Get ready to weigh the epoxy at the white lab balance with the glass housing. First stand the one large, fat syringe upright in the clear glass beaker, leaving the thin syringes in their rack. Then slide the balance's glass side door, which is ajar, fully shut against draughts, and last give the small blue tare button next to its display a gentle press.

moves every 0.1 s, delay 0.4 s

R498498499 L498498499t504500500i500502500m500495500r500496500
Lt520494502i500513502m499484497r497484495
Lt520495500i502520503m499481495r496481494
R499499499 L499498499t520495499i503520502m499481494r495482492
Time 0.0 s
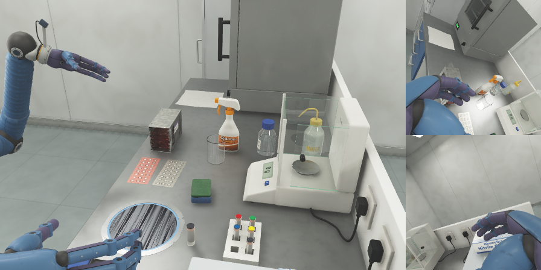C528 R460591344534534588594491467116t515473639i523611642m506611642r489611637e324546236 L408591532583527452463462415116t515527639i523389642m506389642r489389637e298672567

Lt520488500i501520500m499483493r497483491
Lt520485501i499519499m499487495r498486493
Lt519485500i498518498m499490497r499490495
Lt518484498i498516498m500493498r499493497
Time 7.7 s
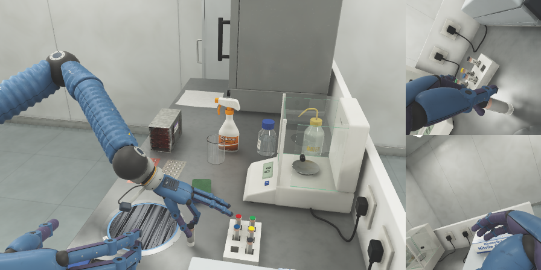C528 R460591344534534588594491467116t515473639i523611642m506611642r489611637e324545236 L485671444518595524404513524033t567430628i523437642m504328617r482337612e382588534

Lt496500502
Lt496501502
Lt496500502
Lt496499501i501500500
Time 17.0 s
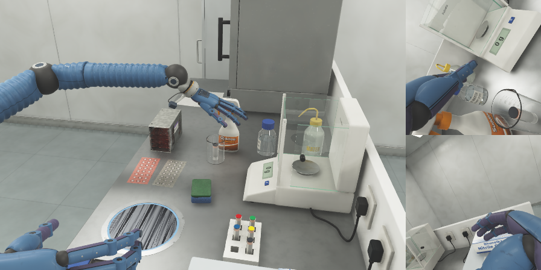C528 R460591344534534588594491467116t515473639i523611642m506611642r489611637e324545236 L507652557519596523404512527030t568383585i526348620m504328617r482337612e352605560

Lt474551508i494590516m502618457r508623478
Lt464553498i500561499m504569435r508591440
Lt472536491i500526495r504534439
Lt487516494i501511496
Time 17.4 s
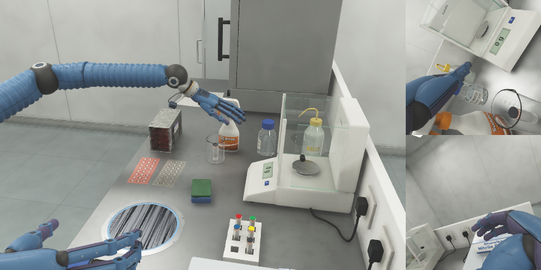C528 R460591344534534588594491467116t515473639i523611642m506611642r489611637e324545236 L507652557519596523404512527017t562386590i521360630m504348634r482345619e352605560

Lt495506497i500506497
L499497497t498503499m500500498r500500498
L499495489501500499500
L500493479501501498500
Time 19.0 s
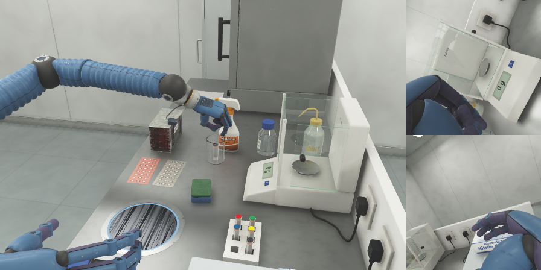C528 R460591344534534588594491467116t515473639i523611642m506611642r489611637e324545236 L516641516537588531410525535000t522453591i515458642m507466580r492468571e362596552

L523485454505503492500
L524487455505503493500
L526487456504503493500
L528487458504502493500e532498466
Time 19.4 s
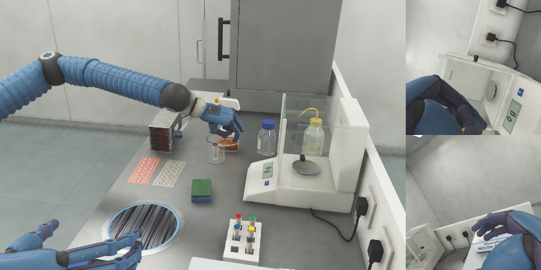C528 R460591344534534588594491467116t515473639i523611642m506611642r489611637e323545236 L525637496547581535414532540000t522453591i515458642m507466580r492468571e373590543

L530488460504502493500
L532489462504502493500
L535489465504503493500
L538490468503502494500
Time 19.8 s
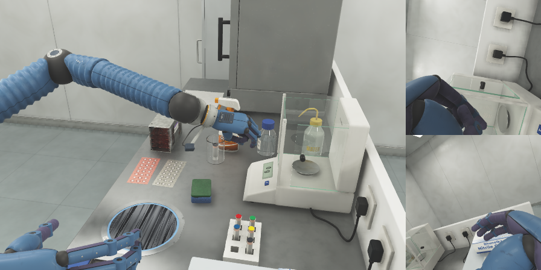C528 R460591344534534588594491467116t515473639i523611642m506611642r489611637e324545236 L537631477556573539419538545000t522453591i515458642m507466580r492468571e385586530

L537492476502501496500
L534494483
L527496492501501498500
L519499498
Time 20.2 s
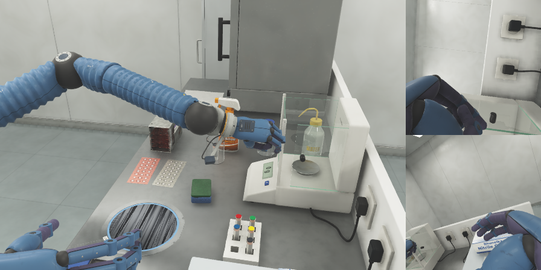C528 R460591344534534588594491467116t515473639i523611642m506611642r489611637e324545236 L553627462564566541424542550000t522453591i515458642m507466580r492468571e398585513

R498498500 L510499502500500499500
hold
hold
hold
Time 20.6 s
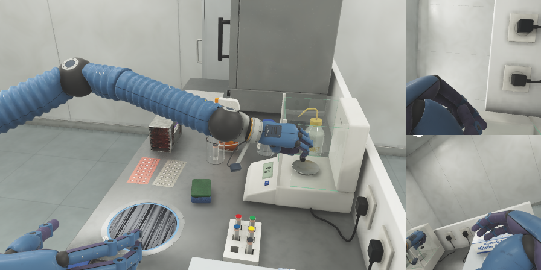C528 R460591344534534588594491467116t515473639i523611642m506611642r489611637e323545236 L567626456566563541426543552000t522453591i515458642m507466580r492468571e405586501

hold
hold
hold
Le503506497
hold
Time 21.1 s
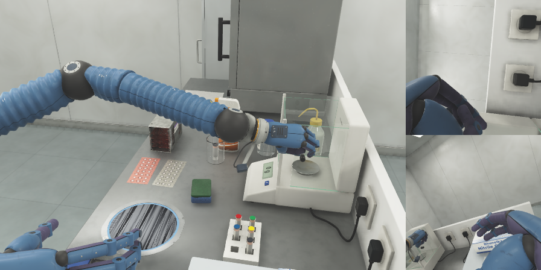C528 R460591344534534588594491467116t515473639i523611642m506611642r489611637e323545236 L569626456566563541426544552000t522453591i515458642m507466580r492468571e406587500

hold
hold
L503503504
L507509509
L509513512
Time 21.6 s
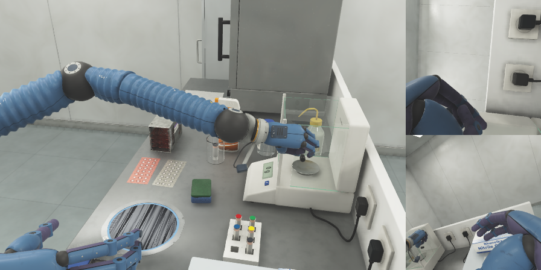C528 R460591344534534588594491467116t515473639i523611642m506611642r489611637e323545236 L569626457566563541426544551000t522453591i515458642m507466580r492468571e406588501

L508513513
L507513515
L504510516
L498507514
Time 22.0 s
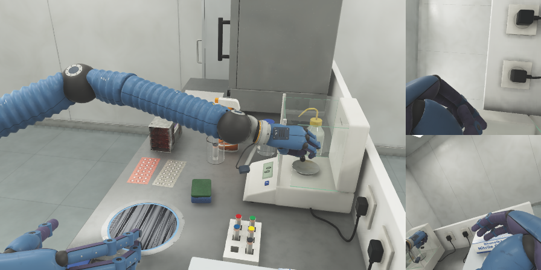C528 R460591344534534588594491467116t515473639i523611642m506611642r489611637e323545236 L572630460566563541426543551000t522453591i515458642m507466580r492468571e407590500

L491504510
L488501506
L487498503
L487498502
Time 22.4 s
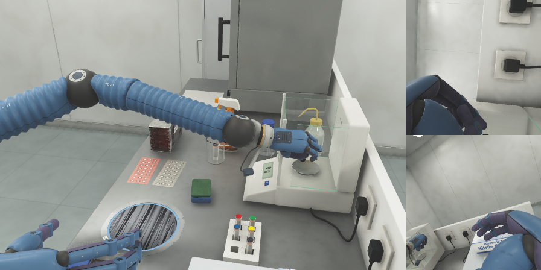C528 R460591344534534588594491467116t515473639i523611642m506611642r489611637e323545236 L574636467566563541426543552000t522453591i515458642m507466580r492468571e407594502

L487497502
L486497501i501504498
R498498499 L486497502i501505498
L487497502i501506498
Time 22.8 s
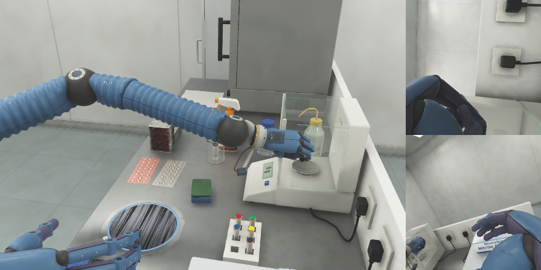C528 R460591344534534588594491467116t515473639i523611642m506611642r489611637e323545236 L569637469566563541426544552000t522453591i515455643m507466580r492468571e404594507

L488497501i501506498
L492498500i501507497
L496498500
Li501509496
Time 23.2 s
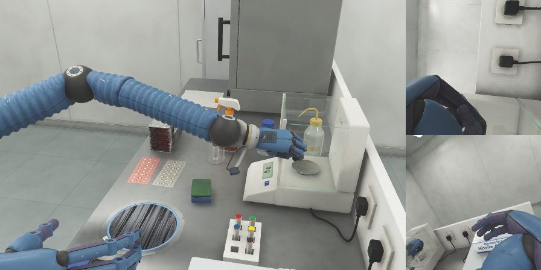C528 R460591344534534588594491467116t515473639i523611642m506611642r489611637e323545236 L565637470566563541426544552000t522453591i515455643m507466580r492468571e402593511

hold
L497497498i502510496
L500496492i502511495
L502494485
L496493479499499500500i502510495e507503489
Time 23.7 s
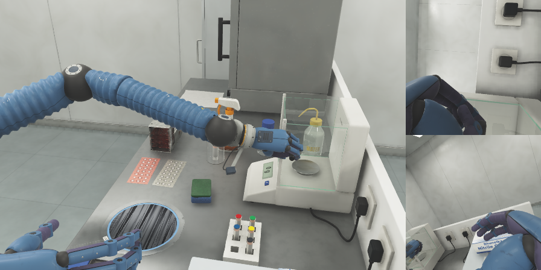C528 R460591344534534588594491467116t515473639i523611642m506611642r489611637e323545236 L563637470566563541426544552000t522453591i515454644m507466580r492468571e400593513

L487493479497499500500
L478498487493498500500i500501500e496501507
R498498500 L472504497489496501500i499497502e491497513
L471510507487495501500i499496502e488499518
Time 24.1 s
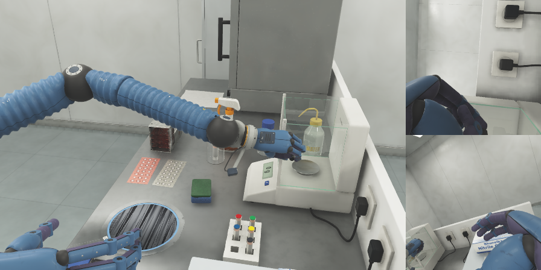C528 R460591344534534588594491467116t515473639i523611642m506611642r489611637e323545236 L564635465566563541426544551000t522453591i516463640m507466580r492468571e402593511

L473511513485495501500i499496502e486498519
L477515518484494502500i499496501e486497517
L481515521484494502500i499496501e488501516
L485513523484495501500e488500515
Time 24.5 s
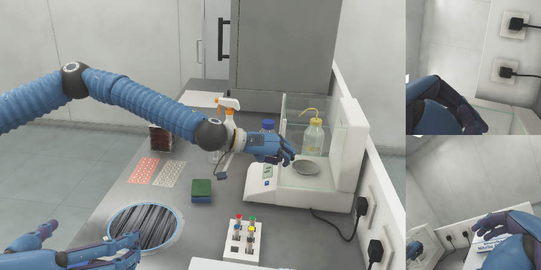C528 R460591344534534588594491467116t515473639i523611642m506611642r489611637e323545236 L553638463564569535423550540000t522453591i516463640m507466580r492468571e397592518

L487515526484495501500i500499501e489504515
L491515528484494501500e491504512
L495517529484494502500e493511512
L498516528486495501500e496511509
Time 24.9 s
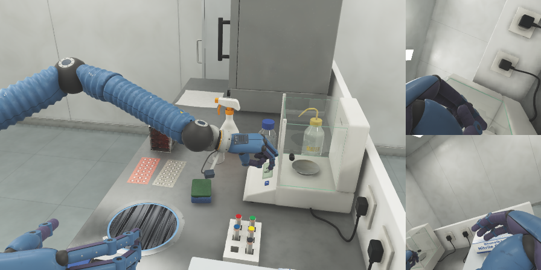C528 R460591344534534588594491467116t515473639i523611642m506611642r489611637e324545236 L545645471560577522420556521000t522453591i515458642m507466580r492468571e390591527

L501515525488496501500e499505503
R499498498 L503513519492497501500e502504499
L504510512496499500500
L502505506
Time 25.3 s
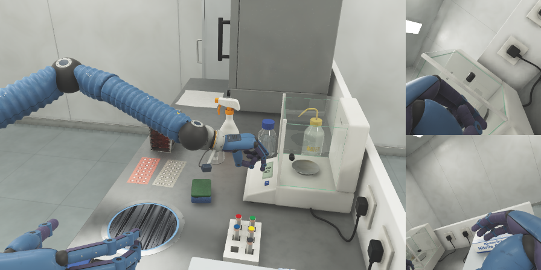C528 R460591345534534588594491467116t515473639i523611642m506611642r489611637e324545236 L542654482558581509418558501000t522453591i516458643m507466580r492468571e385594533

hold
hold
hold
hold
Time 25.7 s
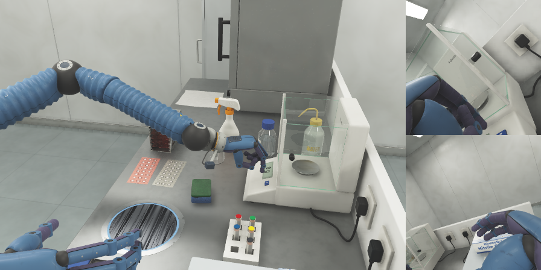C528 R460591344534534588594491467116t515473639i523611642m506611642r489611637e323545236 L544659489557582504418557495000t522453591i516458643m507466580r492468571e385596534

hold
L500497498
L500497497
hold
hold
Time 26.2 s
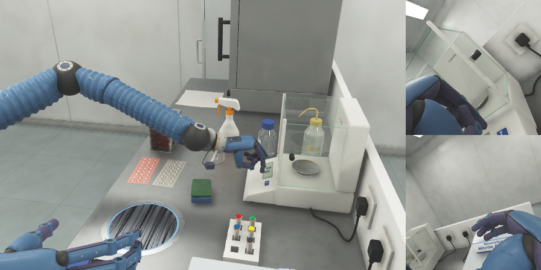C528 R460591344534534588594491467116t515473639i523611642m506611642r489611637e323545236 L544659489557582504418557495000t522453591i516458643m507466580r492468571e385596534

hold
L500504499
L503511499e510502490
L505514499500499500500e513500486
L505512498e511502488
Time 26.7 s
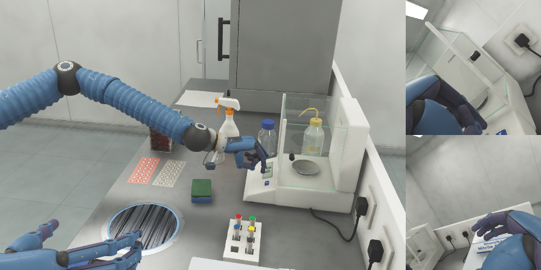C528 R460591344534534588594491467116t515473639i523611642m506611642r489611637e323545236 L544659488557582504418557495000t522453591i516458643m507466580r492468571e385596534

L503509498
L501506499
L500503500
L500501499e506498492
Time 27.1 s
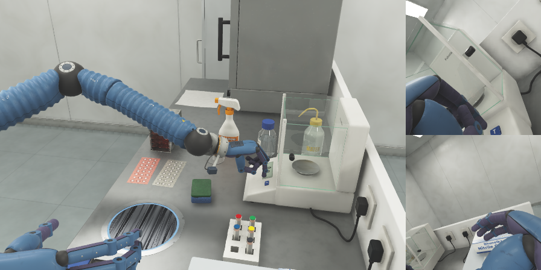C528 R460591344534534588594491467116t515473639i523611642m506611642r489611637e323545236 L546663488557582504418557494000t522453591i516458643m507466580r492468571e387596531

L501501499e507496490
L501501499e507496490
L500501499e505499493
R499498500 Le505502495
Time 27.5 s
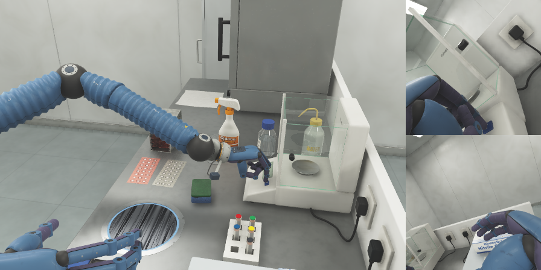C528 R460591344534534588594491467116t515473639i523611642m506611642r489611637e323545236 L547667488557582504418557494000t522453591i516458643m507466580r492468571e389598530

hold
hold
L495492500i499499500
L490483501
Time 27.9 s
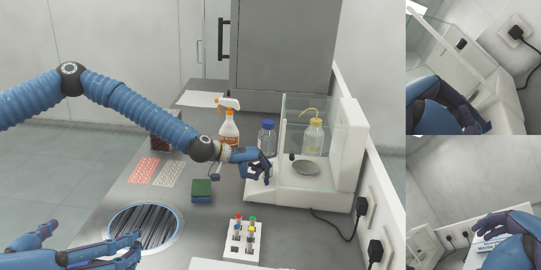C528 R460591344534534588594491467116t515473639i523611642m506611642r489611637e324545236 L548668487557582504418558494000t522453591i516459642m507466580r492468571e390595528

L484472501
L477464501
L471460501
L468460501
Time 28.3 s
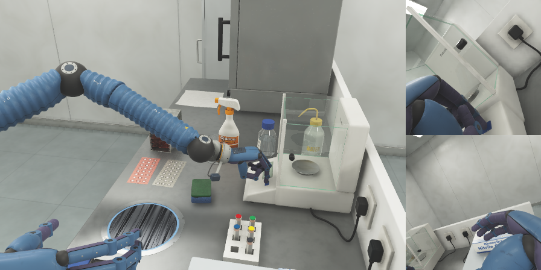C528 R460591344534534588594491467116t515473639i523611642m506611642r489611637e324545236 L547667487557582504418557494000t522453591i515458642m507466580r492468571e390595528

L466462501
L465464500
L467467500
L471472499
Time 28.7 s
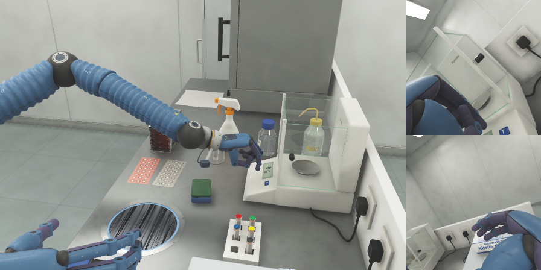C528 R460591344534534588594491467116t515473639i523611642m506611642r489611637e323545236 L538654488558582504419558494000t522453591i515458642m507466580r492468571e381587534

L477478499
L484484499
L491491499
hold
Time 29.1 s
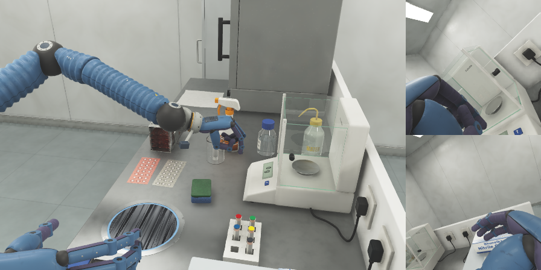C528 R460591344534534588594491467116t515473639i523611642m506611642r489611637e324545236 L523638488558582504419558494000t522453591i515458642m507466580r492468571e366580544

hold
hold
hold
hold
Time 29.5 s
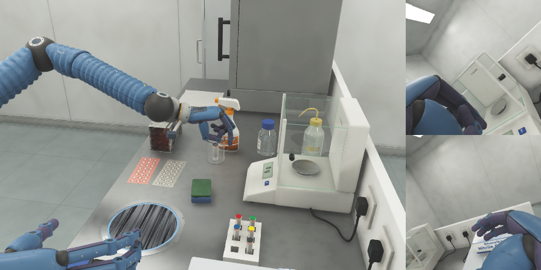C528 R460591344534534588594491467116t515473639i523611642m506611642r489611637e324545236 L517634488557582504418557494000t522453591i515458642m507466580r492468571e362579546

hold
L499498500
hold
hold
L498497499
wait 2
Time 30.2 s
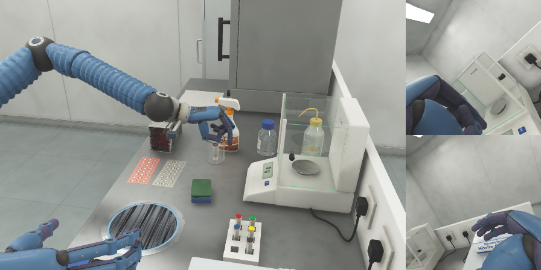C528 R460591344534534588594491467116t515473639i523611642m506611642r489611637e324545236 L517634488557582504418557494000t522453591i515458642m507466580r492468571e362579546

hold
hold
hold
hold
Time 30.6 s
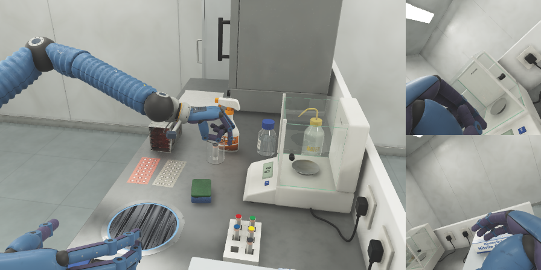C528 R460591344534534588594491467116t515473639i523611642m506611642r489611637e324545236 L517634488557582504418557494000t522453591i515458642m507466580r492468571e362579546

hold
hold
hold
hold
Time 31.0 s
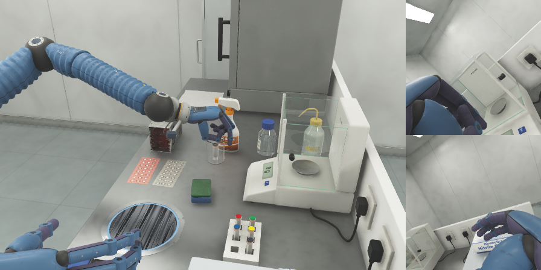C528 R460591344534534588594491467116t515473639i523611642m506611642r489611637e324545236 L517634488557582504418557494000t522453591i515458642m507466580r492468571e362579546

done
